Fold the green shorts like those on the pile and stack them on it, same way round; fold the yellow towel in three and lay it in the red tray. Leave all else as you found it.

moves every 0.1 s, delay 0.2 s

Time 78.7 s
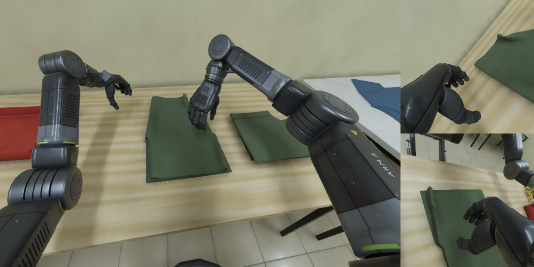C545 R509589352505599508444510418040t515519624i521574626m504575626r487575622l472577609e566553314 L425588381503599515476515404070t515495624i521411625m504411625r487410622l473410609e421585286 E491536

Le475487493
Le476486494
Le478485494
Le479483494
Le481481494
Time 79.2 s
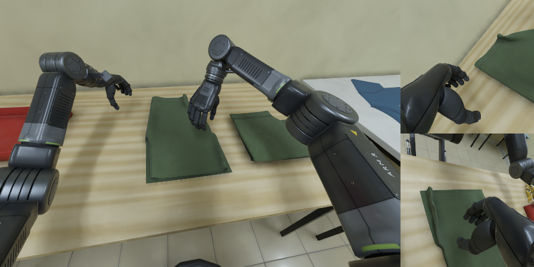C545 R509589352505599508444510418040t515519624i521574626m504575626r487575622l472577609e566553314 L425588381503599515476515404070t515495624i521411625m504411625r487410622l473410609e411580283 E491536

Le483480495
Le485480495
Le486479496
Le488478496
L501498499e490477497
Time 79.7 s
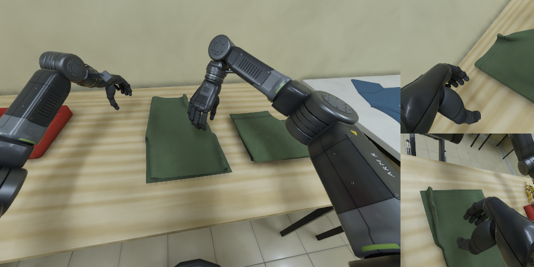C545 R509589352505599508444510418040t515519624i521574626m504575626r487575622l472577609e566553314 L425588381503599515476515404070t515495624i521411625m504411625r487410622l473410609e401571280 E491536

Le492477497
Le494478498
Le496479498
hold
hold
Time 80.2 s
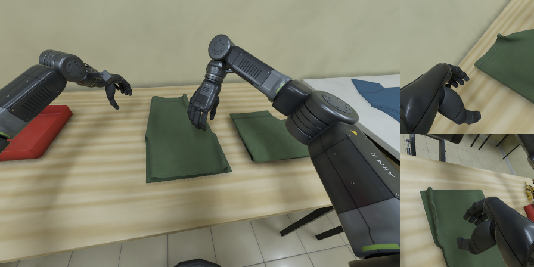C545 R509589352505599508444510418040t515519624i521574626m504575626r487575622l472577609e566553314 L425588381503599515476515404070t515495624i521411625m504411625r487410622l473410609e395559277 E491536

hold
R501499499500502500500
R501499500500504500500t500499500i500501500m500501500r500501500l500501500 L502499498m500499500
R501499502500507501500 L505498497500499500500
R501499503500510501500t500498500i500502500m500502500r500502500l500502500 L507498496499499500500t500501500l500498499
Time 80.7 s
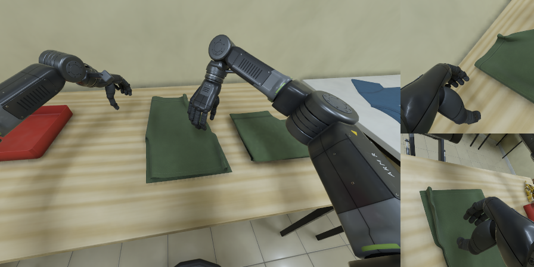C545 R509589352506599508443510419040t515519624i521574626m504575626r487575622l472577609e566553314 L425588381503599515476515404070t515495624i521411625m504411625r487410622l473410609e395556277 E491536

R502499504499514501500 L508498496499498500500
R502499504499516501500t500498500i500502500m500502500r500502500l501502500 L509499496499498499500i500499500m500499500
R501499504499516502500 L509499496l499497499
R501499504500516502500t500498500i500502500m500502500r500502500l500502500 L509499495499499499500t500501500r500499500
R501499505500517501500 L509499495499498500500
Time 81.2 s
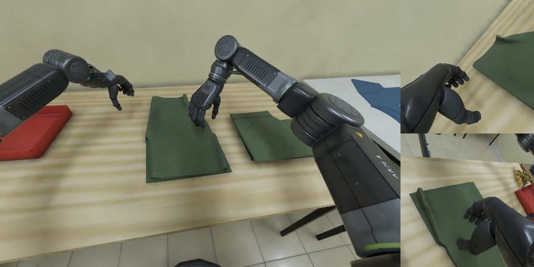C545 R509589354506600506427508432045t515517624i521577626m504577626r487577622l472579609e569554313 L428588380504599513478514403071t515496624i521410625m504410625r487410622l474411609e395556277 E491536

R500499505499517501500t500498500i500502500m500502500r500502500l500502500 L509499495499498500500m500499500
R500499504499517502500 L509499495499498499500
R500499504499516502500t501498500i500502500m500502500r500502500l500502500e510500498 L509499495499499499500t500501500i500499500r500499500l500498499
R501499504500516501500l500502500 L509500495499499499500
R500499504500516501500t500498500i500502500m500502500r500502500l500502500 L509500495499498500500t500501500
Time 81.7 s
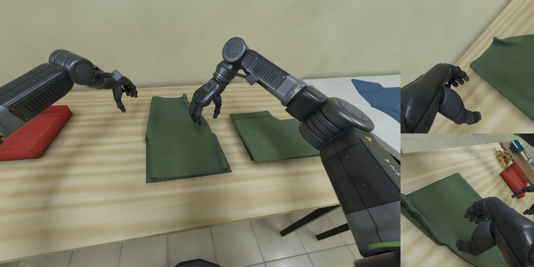C545 R509590357504600502409505459050t515515624i521579626m504580626r487580622l473582609e576556312 L433588377505599512481512402073t515497624i521410625m504409625r487409622l473409609e395556277 E491536

R500499504500517502500t500498500i500502500r500502500 L509500494499498500500l499497499
R499499504499517502500t500498500i500502500m500502500r500502500l500502500 L509499494499498499500t500501500i500499500m500499500l499496499
R500499504499517501500t500498500i500502500r500502500 L508499494e502496503
R499499503499516501500t500498500i500502500m500502500r500502500l500502500 L508500495498499499500r501499500
R499500503500516502500t500498500 L508499495498499500500
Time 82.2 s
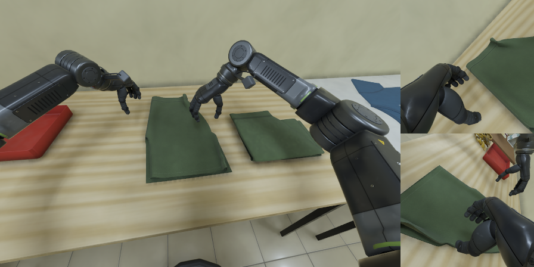C545 R509590360503600500401503484054t515512624i521582626m504582626r487582622l472585609e581556311 L437588375505599510484511402074t515498624i521409625m504409625r487408622l473408608e395556277 E491536

R499500504500517502500t500498500i500502500m500502500r500502500l500502500 L509500494499498500500t500501500m500499500r500499500l500499500
R499500504499517501500t500498500 L509499494499498500500
R499499503499516501500t500498500i500502500m500502500r500502500l500502500e507496498 L508500493499498499500i500499500r500499500
R498499503500516501500t500498500r500502500 L508500494499498499500
R498499503500516502500t500498500i500502500m500502500r500502500l500501500 L507501494t500501500l500498499
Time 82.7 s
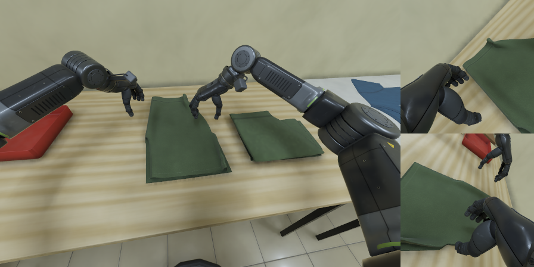C545 R508590362501600498401501513060t515510624i521584626m504584626r487585622l472587609e585557309 L441589373506600508487508401076t515499624i521408625m504408625r487407622l473407608e395555278 E491536

R499499503500517502500t500498500i500502500m500502500r500502500l501501500 L508500494499499499500
R499499503499517501500t500498500i500502500m500502500r500502500l501501499 L508500493499498499500i499499500m500499500r500499500
R499499503499517501500t500498500i500502500m500502500 L508501493499498499500
R498500503499516501500t500497500i500502500m500502500r500502500l500503499 L508501493499498500500l499497499
R498500503500516502500 L508501493499499500500
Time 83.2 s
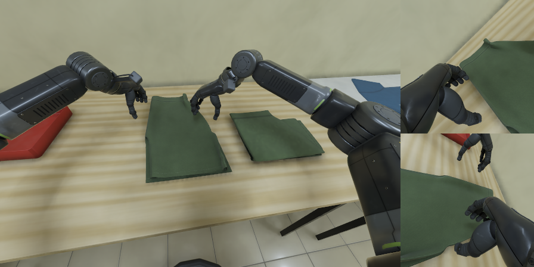C545 R507590364498600497409500541065t515507624i521587626m504587626r487588622l473588610e589555308 L445589370507600507490507401078t515500624i521407625m504407625r488406622l473408608e395555278 E491536

R498500503500516502500t500497500i500502500m500502500r500502500l499505498 L508500494499499499500t500501500i500499500m500499500r500499500l499497499
R498500503499517501500 L508501494499498499500
R498500503499517501500t500498500i500502500m501503500r500502500l500502499e499493500 L508502493498498499500
R497502503500517501500r500502500 L508503493
R498504503500517501500t500498500i500502500m500502500r500503500l499505498 L507505493499499500500
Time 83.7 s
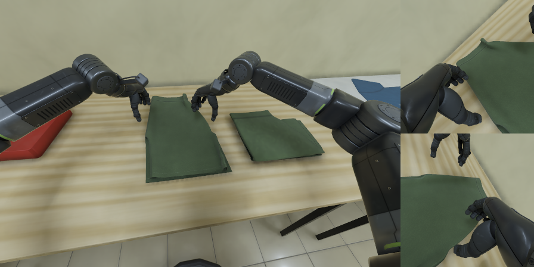C545 R506591366495600497424498565071t515504624i521589626m503589626r487590622l473589609e591554307 L449590367508600505493505400080t515501624i521406625m504406625r488405622l472405607e396555278 E491536

R497510502499516501500 L508510492499498500500
R497515502499516501500t500498500i500503500m500502500r500502500l499506498 L508515493499498499500
R496520501499517501500 L508520492499498499500
R496522501500517501500t500498500m500502500r500502500 L507522492
R496521502500515501500 L506521493499499499500e501507500
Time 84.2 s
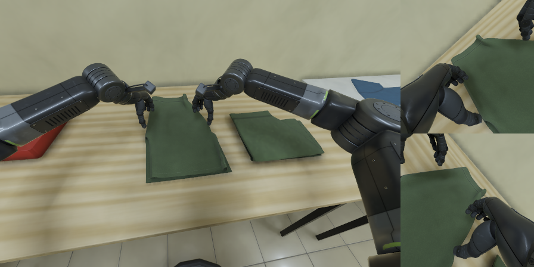C545 R504596368492600497446498584076t515501624i521592626m504592626r487593622l473592608e590553308 L453596365509600503496503400080t515501624i521406625m504406625r488405622l472404607e396557278 E491536

R497519501500513501500i500501500m500501500 L506518494499499499500
R498513500499509501500l500501500 L504512495
R499508500500506501500 L503509496499499500500
R500503500500503500500
hold
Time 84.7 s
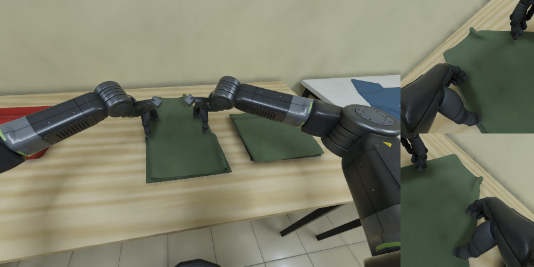C545 R503605369490599498466498594079t515500624i521594626m504594626r487595622l472595607e587557309 L455606362510600502498502400080t515501624i521406625m504406625r488405622l472404607e396561278 E491536

hold
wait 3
R499498499 L499499499
hold
hold
hold
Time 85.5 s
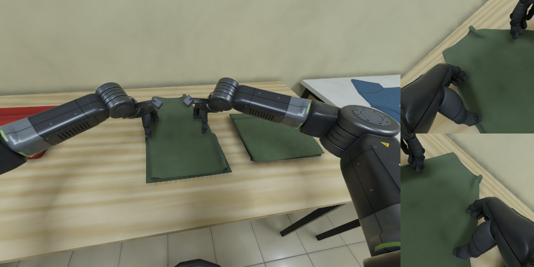C545 R503606369490599498467498595080t515500624i521594626m504594626r487595622l473594607e586557309 L455606362510600501499501400080t515501624i521406625m504406625r488405622l472404607e396562278 E491536

R500501499 L502500499501499500500
R500503499500501500500 L503501499
R500506499500502500500 L505504499500497500500
R500507499500503500500 L507506499500495500500
R500508499500503500500 L507508499500494500500
R500508499500503500500e498501501 L505508499500495500500
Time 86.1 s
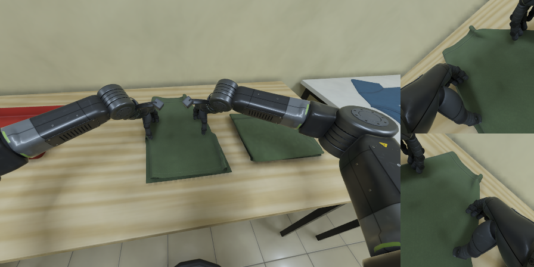C545 R502607369490599498469498595080t515500624i521594626m504594626r487595622l473594607e586558309 L456607362510600502500502400080t515501624i521406625m504406625r488405622l472404607e397562278 E491536

R500507498 L502507499
R500506499 L500506499
R500504499 L500504499
R500503499 L500504499
R500502499
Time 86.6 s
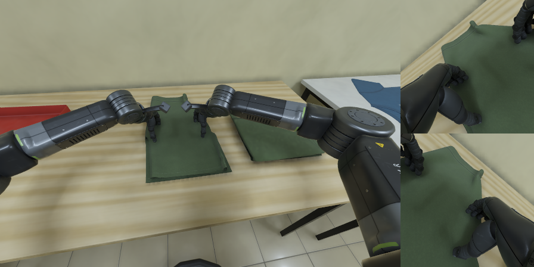C545 R502611369490599499472499596080t515500624i521594626m504594626r487595622l473594607e585559309 L458611362510600502507502400080t515501624i521406625m504406625r488405622l472404607e399564280 E491536

R500502499 L500502499
Lm501500500
R500502499m500501500
Lt501500500
Lr499500499
Rt501500500
Rt500502500m500499500r500496500l500498501 Lt500494500i500502500m500502500r499505500l500504501
Rt501515501i499494501m500496500r500494500l500497501 Lt501481501i500509501m500505500r500506501l500505502
Rt501529499i499487501m500492500l500497501 Lt501469499i500516501m500509500r500506501
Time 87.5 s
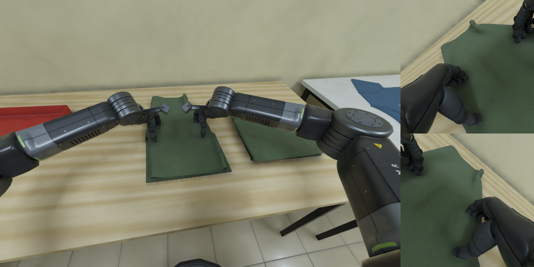C545 R502612369490599499472498596080t515499624i521594626m504594625r487594622l473594607e585560310 L458612362510600503507502400080t515500624i521406625m504406625r488405621l472405607e399565280 E491536

Rt502535497i499483500m500490500l500498501 Lt501472498i500515500m500510500r500506500l500504501
Rt502537492i500481498m500488499r500496500l500497501 Li500511499m500509500r500507500l500506501
Rt501524493i500484497m500485498r500491500l500491501 Lt500490497i500510498m500512499r500512500l500510500
Rt500509497i500491498m500489499r500493500l500493501 Lt500497499i500506499m500509500r500509500l500507500
Rt499487503i500504500m500498500r500498500l500499500 Lt499509501i500498500m500502500r500503500l500500501
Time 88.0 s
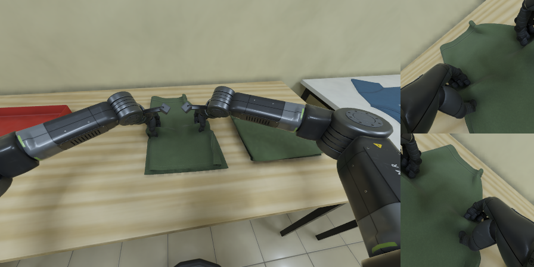C545 R502612369490599499472498596028t517537621i521575625m504584624r487588622l473589609e585560310 L458612362510599503507502400038t516472623i521423626m504416625r488413622l472413609e399565280 E491536

Rt498470506i500515501m500508501r500505500l500505500 Lt499520502i500488501m500493501r500495500l500493500
Rt499467505i500517501m500510501r500506500l500506499 Lt499523502i500486501m500491501r500493500l500492499
Rt499472502i500515500m500510501r500506500 Lt500521501i500487500m500491501r499493500
Rt499479500i501509500m500507501r500503500 Lt500516499i500494499m500493500r499495500
Rt499485499i500502500m500505501r500501500 Lt500511499i500498500m500494500r499496500
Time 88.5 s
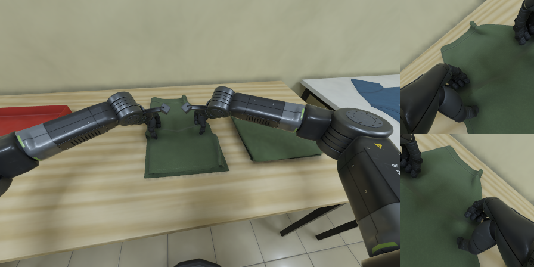C545 R502612369490599499472498596054t516515624i521584625m504585625r487587622l473589609e585560310 L458612362510599503507502400057t515488624i521415626m504416625r488414622l472411609e399565280 E491536

Rt499490499i500499500 Li500501500
Rt500500499i500499500m500501501r500496500l500496500 Lt500500501m500499500r500504500l500504501
Rt501520500i500492500m500496500r500495500 Lt501480500i500510500m500505500r500507500l500505501
Rt502538496i500484499m500491499 Lt502462496i500518499m500511499
Rt504550489i499475497m500486498r500497500l500498500 Lt503451489i500524497m500514498
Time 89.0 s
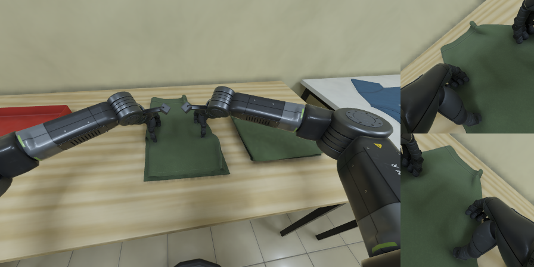C545 R502612369490599499472498596069t515503624i521588625m504587625r487586622l473586609e585560310 L458612362510599503507502400069t515497625i521414626m504412625r487413622l472413609e399565280 E491536

Rt503537489i500479497m500485498r500493500l500494500 Lt503461488i500522496m500516498r500507500l500506500
Rt501517494i500489498m500490499r500494500 Lt502481493i500512497m500510499l500505500
Rt499489504i500504501m500499501r500499500l500498500 Lt499508503i500498500m500501500r500502500l500501500
Rt497470508i500514502m500507502r500504500l500503500 Lt498528508i500487502m500492502r500497500l500496500
Rt497465508i500517502m500510502r500505500 Lt497534507i500484502m500490502r500495500l500495499
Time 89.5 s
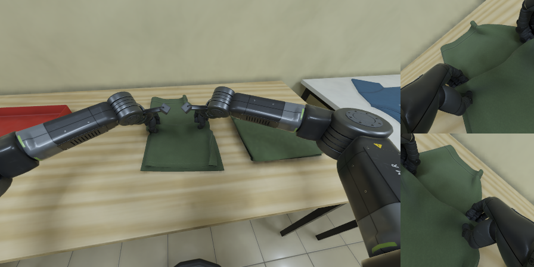C545 R502612369490599499472498596010t518545617i521567623m504574624r487578622l472580609e585560309 L458612362510599503507502400011t518456618i521433624m504427624r488421621l472419610e399565280 E491536

Rt498472504m500510501r500505500l500503500 Lt498530504i500485502m500490502
Rt499480501i500508500m500508501l500503500 Lt499521500i500491500m500492501r500497500
Rt499486500i500502500m499506501r500501500l500502500 Lt500514499i500497499m500494500l500499500
Rt499490499 Lt500509499i500500499
Rt499500500i500497500m500500501r500497500l500498500 Lt500499500i500502500m500500501r500502500l500502500
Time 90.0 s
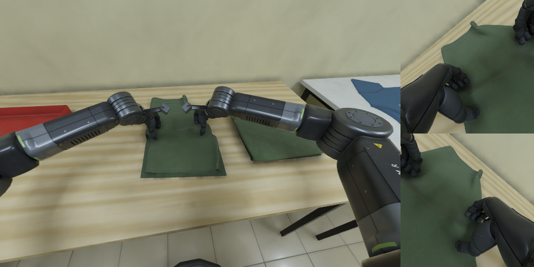C545 R502612369490599499472498596058t515510624i521584625m504583625r487584622l472586609e585560310 L458612362510599503507502400060t515491624i521416626m504417625r488416621l472415609e399565280 E491536

Rt501516499i500494500m500497500r500495500l500495500 Lt500495501i500503501m500502501r500503500
Rt502535495i500485499m500493499 Lt500494501m500503501
Rt504547487i500478496m500488497r500497500 Lt500494500i500502500m500502500
Ri500480496m500486498r500493500l500494500 L500502499t500495500
Rt501516495m500487499r500489500l500490500 Lt500492500i500504500m500503500r500504500l500503500
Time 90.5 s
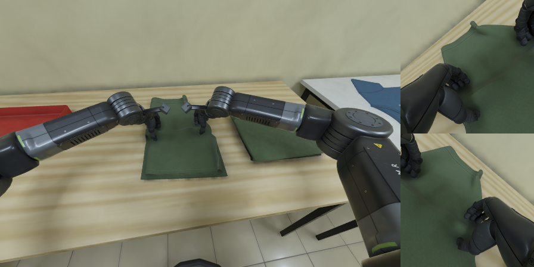C545 R502612369490599499472498596036t516526623i521574625m504580625r487580622l472581609e585560310 L458612362510599503507502400059t515492624i521418626m504418625r488417621l472416609e399565280 E491536

Rt499496504i500497500r500487500l500488500 Lt501476497i500513498m500508499r500507500l500506500
Rt498488507i500500501m500496501r500490500l500490500 Lt503463492i500520497m500512498r500507500l500506500
Rt498488506i500501501m500498501r500493500 Lt502469492i500517496m500511498r500508500l500507500
Rt499487504i500505501m500502501r500499500l500500501 Lt501486496i500510498m500509499r500511500l500510500
Rt499482504i500512502m500509502r500508500l500509501 Lt499502502i500504500m500507500r500512500l500511500
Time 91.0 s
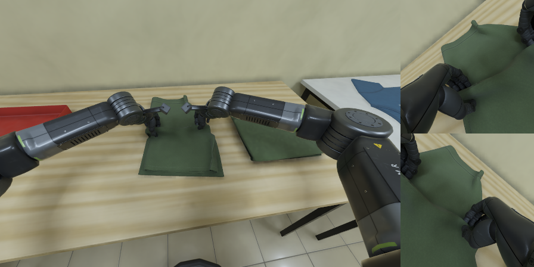C545 R502612369490599499472498596007t516542620i521561623m504566623r487567622l472568609e585560309 L458612362510599503507502400020t516465621i521434624m504427624r488423621l472422609e399565280 E491536

Rt499478503i500515502m500513502r500511500l500513500 Lt499507504i500501501m500504501
Rt499480502i500513502m500513502r500512499l501512499 Lt499507503i500501501m500503501r500508500l500506500
Rt499483500i500509500m500511501r500509499 Lt499506502m500503501r500507500l500504500
Rt499487500i500506500m500509501r500504500 Li500500501r500506500l500504500
Rt499489500 Lt499504501r500506499
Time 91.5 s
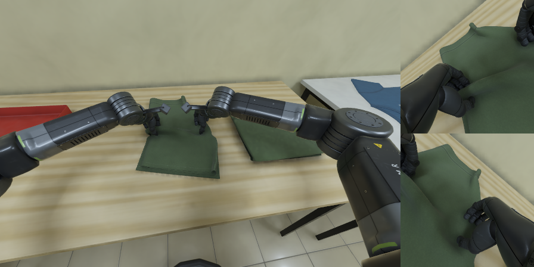C545 R502612369490599499472498596044t515518624i521578626m504576625r487579621l473581609e585560310 L458612362510599503507502400016t516467623i521438624m504434625r488435622l472436609e399565280 E491536

Rt499494500i501500500m500504501r500497500l500498500 Ll500502500
Rt500510499i500496499m500499500r500495500l500495500 Lt500505501i500497501m500497501r500499500l500497501
Rt502527495i500487498m500494499r500495500 Lt500509501i500491501m500492501r500490500l500489501
Rt504542488i499480496m500489498 Lt500512501i500487501m500488501l498484500
Rt504538486i499480496m500488498r500497500l500498500 Lt499511501i500488500m500488500r500489499l500487499
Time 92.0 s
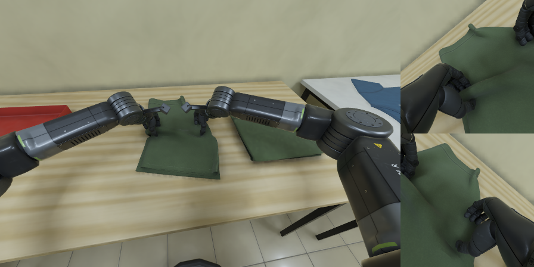C545 R502612369490599499472498596048t515516624i521579625m504579625r487577622l473578609e585560310 L458612362510599503507502400021t515471624i521436625m504435625r488438622l472437609e399565280 E491536

Rt502519494i500488498m500490499r500494500l500495500 Lt499510500i500491499m500490500r500488499l501492499
Rt499501502i500496500r500492500l500492500 Lt500508500i500494499m500493500r500489499
Rt498492506i500498501m500497501r500491500l500492500 Lt500507500m500495501r499491500
Rt498490505i500499501l500494500 Lt500501501i500502501m500500501r499500501l500502500
Rt498488504i500502501m500501501r500498500l500499500 Lt500492499i500503500m500501500r500506501l500504500
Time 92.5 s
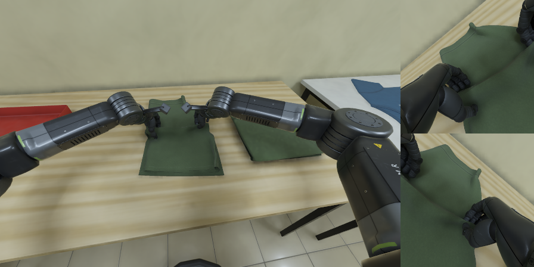C545 R502612369490599499472498596002t518548617i521563623m504566623r487569622l473571609e585560310 L458612362510599503507502400046t515483624i521421625m504422625r488421621l473421609e399565280 E491536

Rt498482504i500508501m500506501r500505500l500506500 Lt502475495i500512499m500505499r500507500
Rt498480503i500511501m500509501r500509500l500509500 Lt504461488i500519496m500509498r500505500
Rt499481503i500510501r500509500l500508500 Lt504463486i499520496m500511498r500504500l500502500
Rt499485502i500508501m500508502r501507500 Lt502481493i499512497m500509499r500507500l500505500
Rt499488501i500506501 Lt500497500i500507499r500508500l500507500
